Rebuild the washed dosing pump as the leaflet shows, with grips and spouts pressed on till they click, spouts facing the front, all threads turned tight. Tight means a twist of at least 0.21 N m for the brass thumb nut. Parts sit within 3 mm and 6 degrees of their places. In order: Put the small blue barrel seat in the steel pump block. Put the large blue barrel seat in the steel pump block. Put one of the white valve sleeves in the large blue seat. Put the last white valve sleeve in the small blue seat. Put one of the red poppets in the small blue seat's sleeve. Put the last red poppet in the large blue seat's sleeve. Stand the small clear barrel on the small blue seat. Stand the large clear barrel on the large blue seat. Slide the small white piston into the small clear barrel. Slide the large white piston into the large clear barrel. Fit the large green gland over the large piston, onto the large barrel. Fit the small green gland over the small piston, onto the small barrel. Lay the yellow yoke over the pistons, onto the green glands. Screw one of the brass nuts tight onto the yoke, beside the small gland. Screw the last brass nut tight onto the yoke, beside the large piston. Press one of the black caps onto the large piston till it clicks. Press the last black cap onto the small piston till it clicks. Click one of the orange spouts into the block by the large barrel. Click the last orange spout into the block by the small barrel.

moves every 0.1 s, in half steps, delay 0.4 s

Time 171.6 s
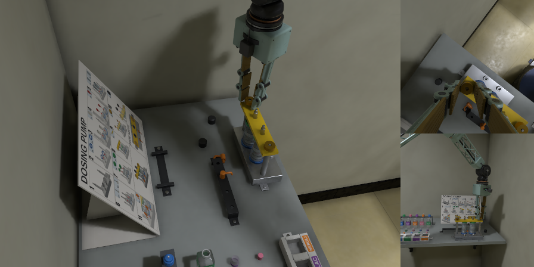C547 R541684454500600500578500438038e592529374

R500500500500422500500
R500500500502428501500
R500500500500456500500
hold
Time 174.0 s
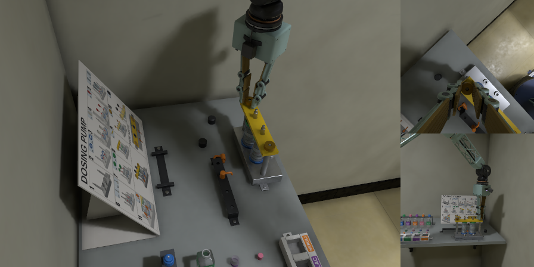C547 R541684454500600500564500423027e592529375

R501498498500578500500
R501498498500580500500
R501498498500580500500
R501498498500580500500
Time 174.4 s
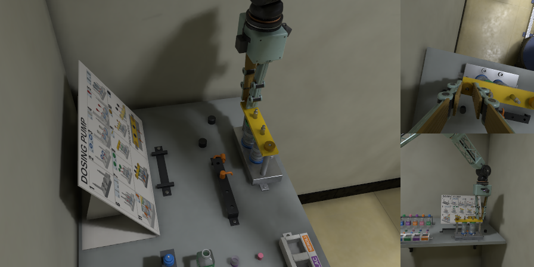C547 R541684454500600500517500401027e592529375

R501498498500580500500
R501498498500578500500
R501498498500578500500
R501498498500578500500
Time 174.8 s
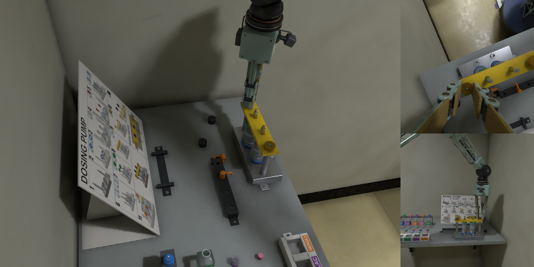C547 R541684454500600500450500414027e592529375

R499498497500578500500
R499498497498578499500
R499496497498578499500
R499496497500578500500
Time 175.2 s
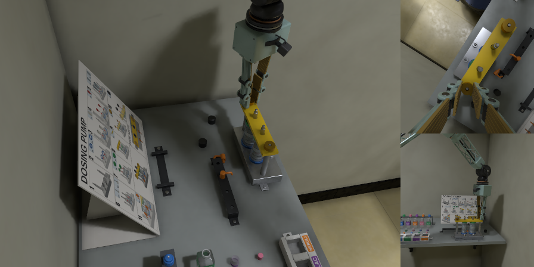C547 R541685454500600500413500451027e592529375

R499496497500578500500
R499496497500578500500
R499496497500578500500
R499496497500578500500
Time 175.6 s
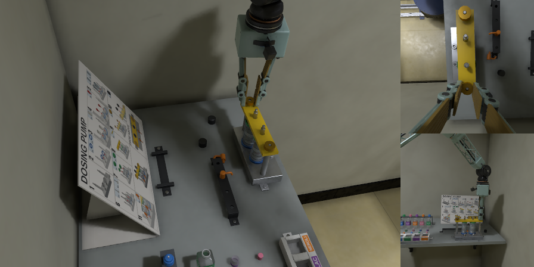C547 R541685454500600500400500509027e592529375

R499496497499578502500
R498496496499578502500
R498496496500578500500
R498496496500578500500
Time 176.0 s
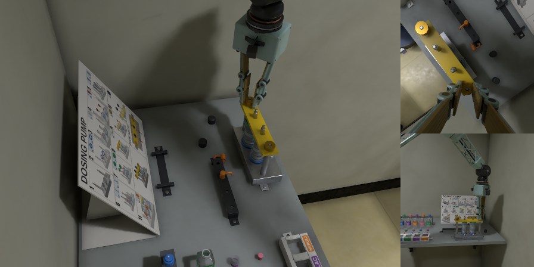C547 R541685454500600500423500564027e592529374

R498496499499578502500
R498496499499566502500
R498496499499536502500
hold
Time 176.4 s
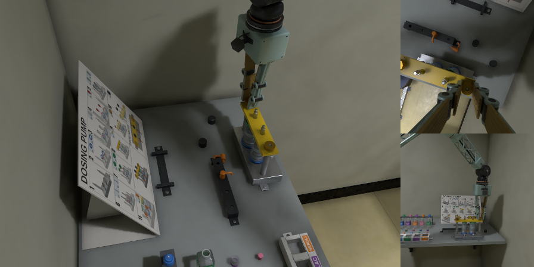C547 R541685454500600500480500598027e592529374

hold
R497496498500532500500
R498496499500566500500
R498496499499578502500
